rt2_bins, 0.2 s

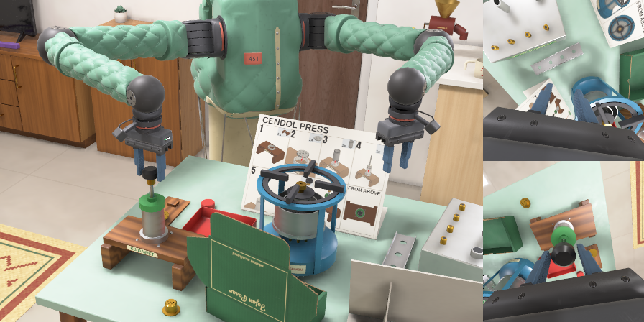R 821 -519 277, 0 0 -100, -71 -71 0, 52. L 983 68 301, 0 0 -100, 19 -98 0, 42. Base. Camera 2158 -685 992, -85 26 -45, 28 96 1

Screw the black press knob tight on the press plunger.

0 128 128 128 128 128 213 135 128 128 128 128 128 128 157 128 128 128
